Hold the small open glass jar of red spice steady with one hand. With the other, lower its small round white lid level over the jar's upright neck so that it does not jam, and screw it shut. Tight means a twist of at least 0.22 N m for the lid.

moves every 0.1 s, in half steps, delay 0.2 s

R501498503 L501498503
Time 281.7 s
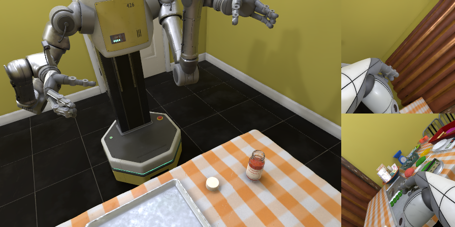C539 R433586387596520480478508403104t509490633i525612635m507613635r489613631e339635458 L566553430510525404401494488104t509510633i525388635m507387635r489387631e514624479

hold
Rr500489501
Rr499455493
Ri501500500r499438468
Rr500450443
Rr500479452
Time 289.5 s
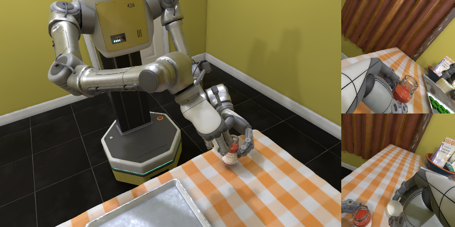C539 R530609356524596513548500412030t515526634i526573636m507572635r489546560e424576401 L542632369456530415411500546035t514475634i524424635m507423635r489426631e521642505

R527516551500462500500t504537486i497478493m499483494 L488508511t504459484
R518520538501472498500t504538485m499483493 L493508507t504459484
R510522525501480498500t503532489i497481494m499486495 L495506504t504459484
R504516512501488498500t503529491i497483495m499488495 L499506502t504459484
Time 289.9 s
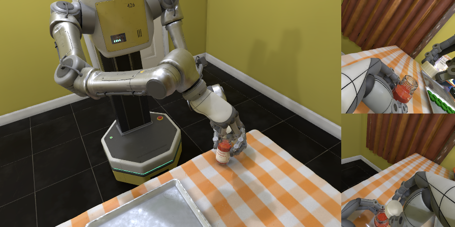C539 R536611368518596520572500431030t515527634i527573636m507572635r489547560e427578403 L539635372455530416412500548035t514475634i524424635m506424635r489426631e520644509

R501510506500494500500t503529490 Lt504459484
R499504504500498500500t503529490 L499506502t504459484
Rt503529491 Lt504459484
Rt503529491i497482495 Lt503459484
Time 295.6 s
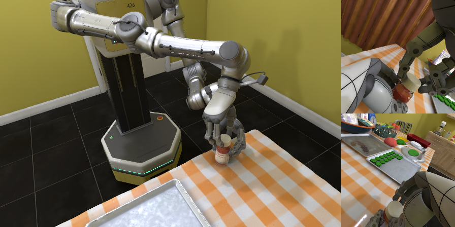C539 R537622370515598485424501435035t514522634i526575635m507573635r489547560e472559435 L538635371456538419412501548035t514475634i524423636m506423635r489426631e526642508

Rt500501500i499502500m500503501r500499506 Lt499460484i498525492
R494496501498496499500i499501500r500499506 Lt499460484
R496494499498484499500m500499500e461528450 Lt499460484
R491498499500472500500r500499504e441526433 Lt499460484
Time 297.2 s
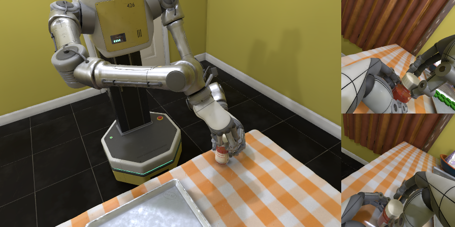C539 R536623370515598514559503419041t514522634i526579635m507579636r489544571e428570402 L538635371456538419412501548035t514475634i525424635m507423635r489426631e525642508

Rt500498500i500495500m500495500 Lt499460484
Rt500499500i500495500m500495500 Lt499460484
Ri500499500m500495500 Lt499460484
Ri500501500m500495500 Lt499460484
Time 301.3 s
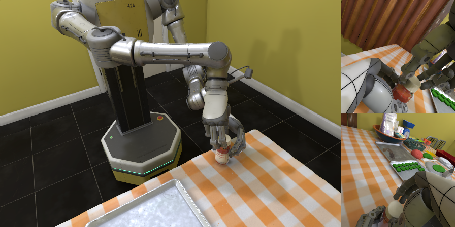C539 R537622370520598493467500406042t514522634i526580635m506580635r489544571e449562412 L538635371456538419412501548035t514475634i526424636m507423635r489425631e526642508

R501498496501406498500 Lt499461485
R501500496503404499500 Lt499461485
R499500494501414498500 Lt499461485
R501500496501430496500t500507499i499496499m500497499r500500499 Lt499461485
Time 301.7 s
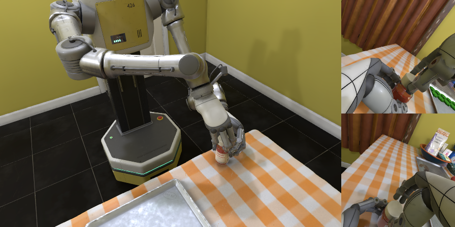C539 R536622370519598508533501406042t514522634i526580635m506580635r489544571e432564402 L538635371456538419412501548035t514475634i526424636m507423635r489425631e526642508

R501498496501454496500t500501500i500498500m500499500r500499500 Lt499461485
Rt500503500i500496500m500496500 Lt499461485
Rt500499500i500496500 Lt499461485
Ri500495500m500496500 Lt499461485
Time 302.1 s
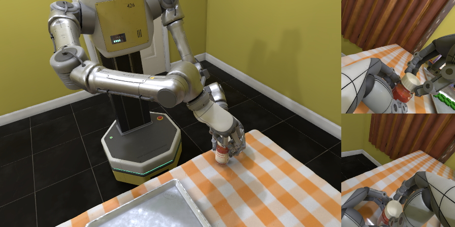C539 R536622369513598516575501433037t514524634i525577635m506578635r489544571e427571402 L538635371456538419412501548035t514475634i526424636m507423635r489425631e526642508

Ri500501500m500496500 Lt499461485
Ri500501500m500496500 Lt499461485
Rm500496500 Lt499461485
Rm500496500 Lt499461485
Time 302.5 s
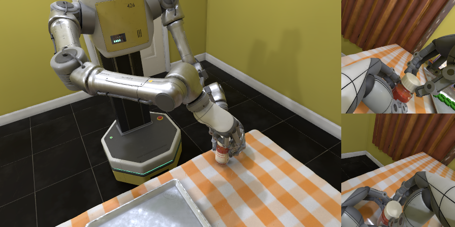C539 R537622369513598517576501435035t514523634i526575635m506574635r489543571e427571402 L538635371456538419412501548035t514475634i526424636m507423635r489425631e526642508

Rt500506499i500497499m500498499r500501500 Lt499461485
Rt501513498i499494499m500495498r500500497 Lt499461485
Rt501514498i499494499 Lt499461485
Rt501516497i499493499m500493498r500500497 Lt499461485
Rt501518496i499491498m500492497r500500497 Lt499461485i496525492
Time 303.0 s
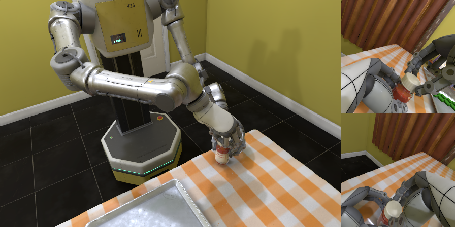C539 R537622369513598517576501435032t514525634i526574635m506571635r489543570e427571402 L538635371456538419412501548035t515475633i526424636m507423635r489425631e526642508

Rt501519495m500491496r500500497 Lt499461485
Rt501521494i499489497m500489496r500500497 Lt499461485
Rt501521495r500501497 Lt499461485
Rt501520495r500501497 Lt499461485
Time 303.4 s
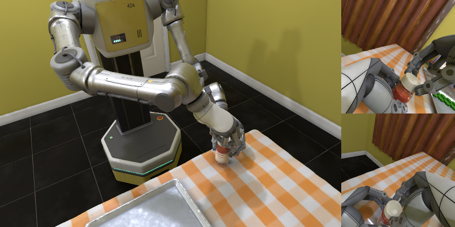C539 R536622369513598517576501435030t515526634i526574635m507571635r489543566e427571402 L538635371456538419412501548035t515475634i524424636m507423635r489426631e526642508

R498498503500510500500t501521495r500501497 Lt499461485
R498498503500530500500t501521495 Lt499461485
R497498505500554500500t501521495r500501498e512480500 Lt499461485
R496498507500576500500t501522494i498488497r500502499 Lt499461485
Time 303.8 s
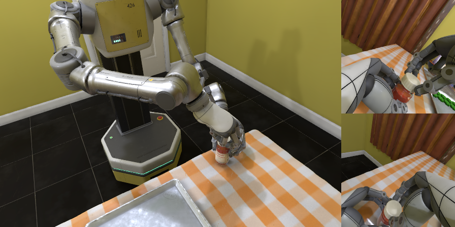C539 R536622369514598516572501431030t515526634i526574635m507570635r489544562e427571401 L538635371456538419412501548035t514475634i524424636m507423635r489426631e525642508

R497498508500590500500t502525493i498487497m499488496 Lt499461485
R497498508499594502500t502528491i497485496m499487495 Lt499461485
R500498507499594502500t502530491m499486495 Lt499461486
R500498507499594502500t502530491m500487495 Lt498461486
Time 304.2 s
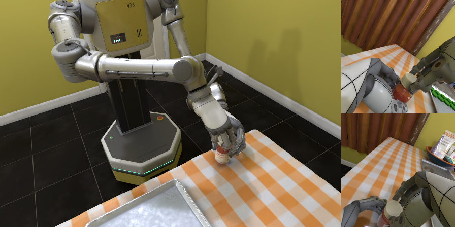C539 R536622369521597507525502403030t514526634i526573635m506570635r489546561e430565402 L538635371456538419412501548035t515474633i524423636m507423635r489426631e525642508

R502498508499596502500t502530490 Lt498461485
R503496507499596502500t502530490 Lt498461485
R503496507499582502500t502530490 Lt498462486i498526491
R498498506499556502500t502530491 Lt498463486i498528490m500516494
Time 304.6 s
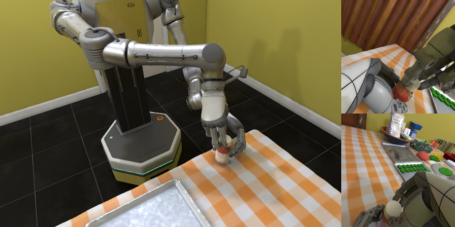C539 R536622370521598493460502408029t514526634i526573635m507570635r489546561e448561411 L538635371455538419412501548035t515474633i524423636m507423635r489425631e526642508

R499496502499538502500t502529491 Lt498463486r501507498
R500496500500532500500t502529491 Lt498463486
R495498504500522500500t502529491 Lt497464486r500507498
Rt502529491 Lt497465487i497530490
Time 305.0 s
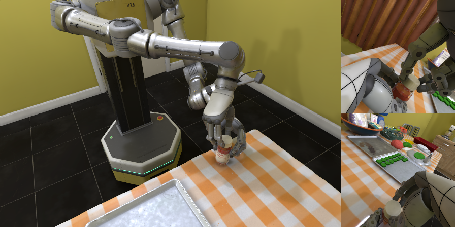C539 R537622370516598486429501429029t515526634i526573635m507569635r489546561e466560427 L538635371455538419413500549035t515473633i525421636m507422636r490425631e526641508

Rt502529491 Lt497465487
Rt502529491 L496504499501496498500t497465487
Rt502529491 Lt497465487
Rt502529491 Lt497465487
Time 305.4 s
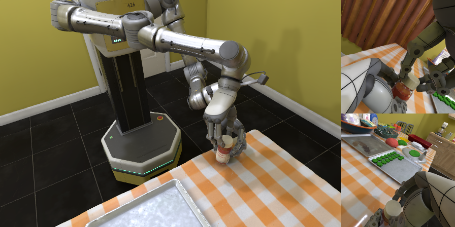C539 R537622370515598485426501433029t515526634i526573635m507569635r489546561e474558439 L538635371454538419413500549035t515473633i525421636m507422636r490424631e527641508

R493498503500500500500t502529491 Lt497465487
Rt502529491 Lt497465488
Rt502529491 Lt497465488
Rt502529491 Lt497465488
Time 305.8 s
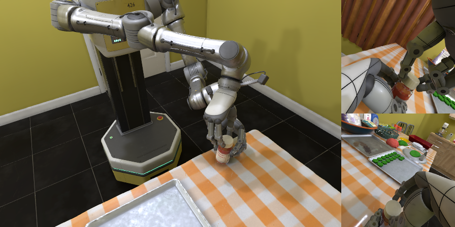C539 R537622370515598485426501432029t515526634i526573635m507569635r489546561e475558439 L538635371455538419413500549035t515472633i525421636m507422636r490424631e527641508

Rt502528491m500488495 Lt497465488
Rt501514497i499493498m500494498 Lt497465487
Rt500499500i500501500m499500500 Lt497465487
Rm500501500 Lt497465488
Lt497465487
Rt500501500i500501500m500501500 Lt497463487i497528491r500506499
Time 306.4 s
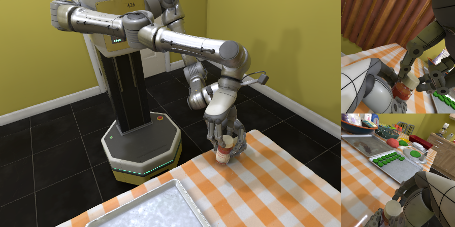C539 R537622370515598485426501432031t514525634i527574635m507570635r489546561e475558440 L538635371455538419413500549035t515473633i525422636m507422636r489425631e527641508

Rt500501500i500502500m500501500 Lt498463486i497527491
Rt500497500i500505500m500506500r500499501 Lt498462486m499515495
Rt499494500i499507500m501512500r500498505 Lt498462486
Rm501511500r500497507 Lt498461485i498525491
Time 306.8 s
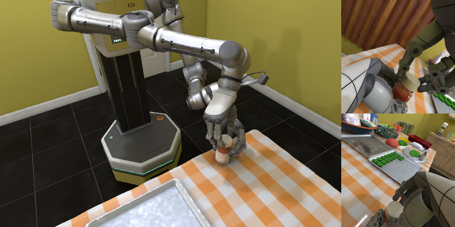C539 R537622370515598485426501433035t514522634i527575636m506572635r489546561e475558440 L538635371456538419412501548035t514475634i525424636m507423635r489426631e526641508

Rt500499500m500505500r500498507 L499504502t498461485m499514495
Rm500499500r500500505 Lt498461485
R492498505m500499500r500500503 Lt498460485i497524492
R491494506t500497500i500504500m500503500r500500502e495504490 Lt498460485
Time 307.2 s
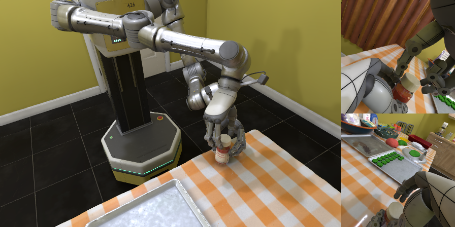C539 R537622370515598485426501433049t513517634i526582636m507584635r489543568e475558440 L538635371456538419412501548035t514475634i526425635m507424635r490426631e525642508

R491486506500502500500t499495500i500505500m500505500e489498481 Lt498460485
R491474503498502499500e477492466 Lt498460485
R490464505499500497500t500500499i500499500m500499500e469488453 Lt498460485
R483458508498494496500t500498500i500502500m500502500e446478429 L499500502t498460485
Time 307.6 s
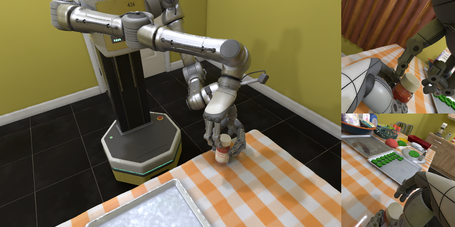C539 R537621370514598485425501434054t513516634i526586636m507586635r489543571e474558438 L538635371456538419412501548035t514475634i526425635m507424635r490426631e525641508

R475460517497486493500t499496500i500505500m500505500e426472416 L499496502t499460485e511496498
R469464522497478491500 L506492494t499460485e526490493
R463470528495472490500 L516484487500498500500t499460485e538480486
R460474531493468488500 L533480476500496500500t499460485e545466475
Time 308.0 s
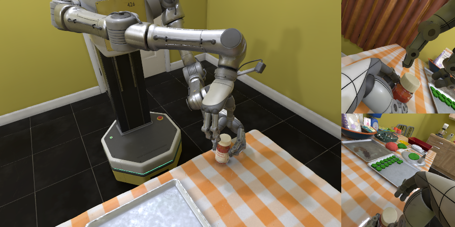C539 R535613372518597483428501431060t512513634i526589636m507589635r489543571e462553423 L538635371456538419412501548035t514475634i526425635m507424635r489426631e526641508

R458476532494466487500t500499500 L547486464500494500500t499460485e539460463
R458480532496466488500 L560494456500494500500t499460485
R459480530494466487500 L565498452500492500500t499460485
R459480533493466488500 L558504459t499460485
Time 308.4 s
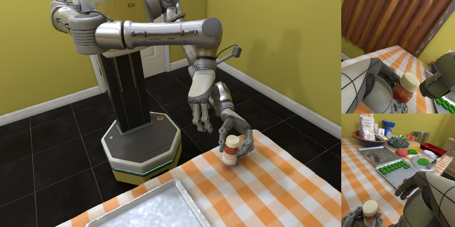C539 R528608378530594483445502417065t512511634i526591636m507592635r489543571e442548408 L544633366458538418411500546035t514475634i526425635m507424635r489426631e534636504

R459478533493466488500 L542506468500494500500t499460485
R463480531495470490500 L528508480t499460485
R468482527495474490500 L515508488t499460485
R475486520497478491500 L507506497t499460485
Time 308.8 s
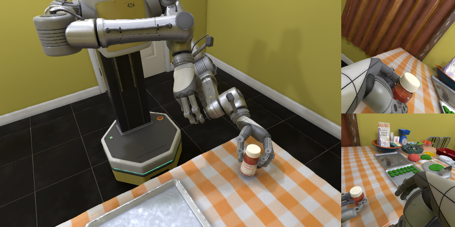C539 R520604384542590486467501406065t512510634i526591636m507592635r489543571e424544400 L556634357461538416409500542035t514475634i526425635m507424635r489426631e536629495

R484492513499486494500 L502504501t499460485
R493496507499492497500 L502506501t499460485m500513496
L502504501500498500500t499460485i496524492
Lt499460485
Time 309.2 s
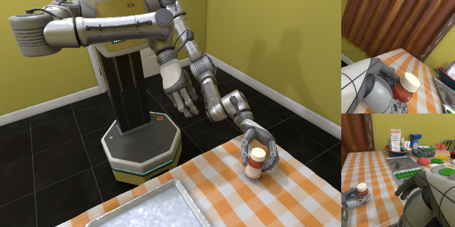C539 R515601388549587491482500402065t512510634i526591636m507592635r489543571e413543397 L558635355462538416409500542035t514475634i526425635m507424635r489426631e535628493

Lt499460485
R499498502 Lt499460485
Lt499460485
L499498502500500500500t499460485
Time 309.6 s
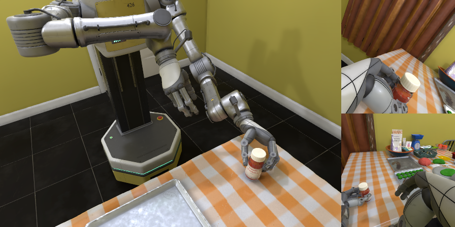C539 R515601389550586491483500401065t512510634i526591636m507592635r489543571e412543397 L558635355462538416409500541035t514476634i524425635m507424635r489427631e534628493

Lt499460485
Lt499460485
Lt499460485
L499496502t499460485
Lt499460485m499513496
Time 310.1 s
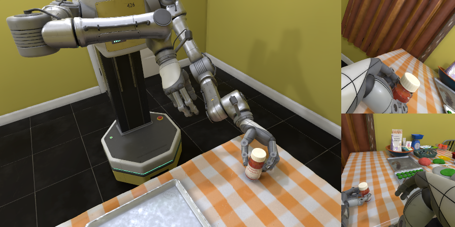C539 R515601389550586491483500401065t512510634i526591636m507592635r489543571e412543397 L558635355462538416409500541035t514476634i524425635m507424635r489427631e534628493

Lt499460485
Lt499460485
Lt499463487i498522493m499511496
Lt499483496i499510498m500505499r500502500
Lt500501500i501500500m501500500r500499500
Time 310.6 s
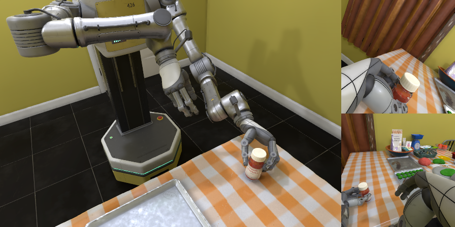C539 R515601389550586491483500401065t512510634i526591636m507592635r489543571e412543397 L559635355462538416409500541035t514476634i524425635m507424635r489427631e534628493

Li500499500m500499500
Lm500499500r500499500
Lt500499500i499499500m500499500r500499500
Lt500501500i500499500m500498500r500498500
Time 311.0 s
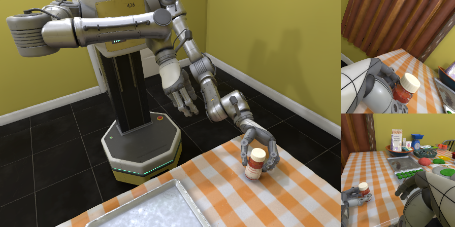C539 R515601389550586491483500401065t512510634i526591636m507592635r489543571e412543397 L558635355462538416409500541039t514478634i524423635m507423635r489426631e534628493

Lt499505500i500495500m500495500r500493500
Lt499507499i500492500m500493500r500491500
Lt499504500i500494500m500495500
Lt500499500i501500500m500499500r500498500
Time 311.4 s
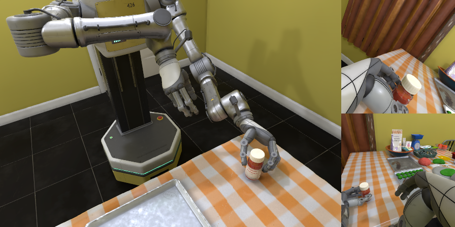C539 R515601389550586491483500401065t512510634i526591636m507592635r489543571e412543397 L558635355462538416409500541046t513482634i524419636m507419635r489421631e534628493

L501500506t500501500i501498500m500498500r500496500
L504502512t499504500i500495500m500495500r500493500
L507496522t499508500i500492500m500492500r500491500
R499498502 L512486529t500500501i500500499m499500500r500500501
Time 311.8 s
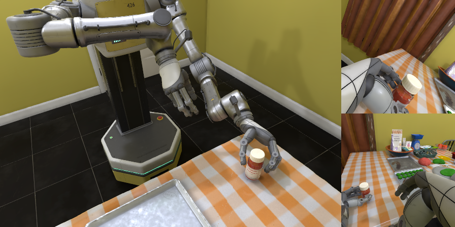C539 R515601389550586491483500401065t512510634i526591636m507592635r489543571e412543397 L559635355462538416409500541053t513484634i525415636m507415635r489414631e534628493

L517472540t500501500i500499500m500499500r500500501
L520464549t500503500i500496500m500496500r500497500
L522458555t499506499i500493500m500493500r500493500
L523452556t499505500i500495500
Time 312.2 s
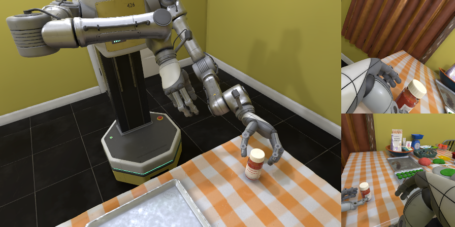C539 R515601389550586492483500401065t512510634i526591636m507592635r489543571e412543397 L562632362463538415409500541061t512488634i525410635m507410635r489410632e538630499

L523452553
L519454548e545488537
L515466536
L508476524
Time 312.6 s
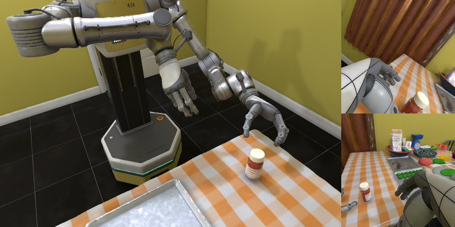C539 R515601389550586491483500401065t512510634i526591636m507592635r489543571e412543397 L567623373463538415409500541073t511494634i525404635m506404635r489404632e547630508

L504486512
hold
hold
L497498501
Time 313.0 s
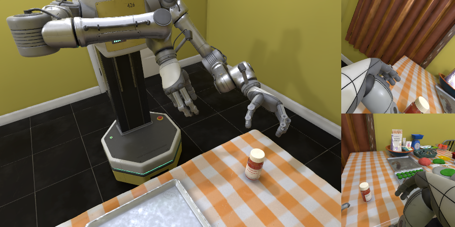C539 R515601389550586491483500401065t512510634i526591636m507592635r489543571e412543397 L569619377462538416409500541073t511494634i525404635m506404635r489404632e552629513

hold
hold
hold
hold
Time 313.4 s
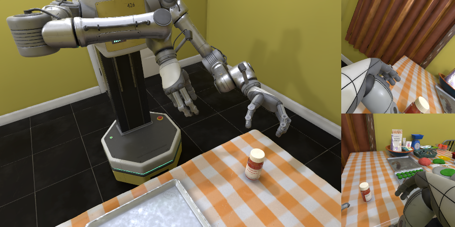C539 R515601389550586491483500401065t512510634i526591636m507592635r489543571e412543397 L569619377462538416409500541073t511494634i525404635m506404635r489404632e552629513

hold
hold
hold
hold
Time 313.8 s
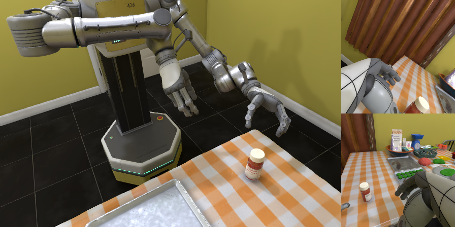C539 R515601389550586491483500401065t512510634i526591636m507592635r489543571e412543397 L569619377462538416409500541073t511494634i525404635m506404635r489404632e552629513

done
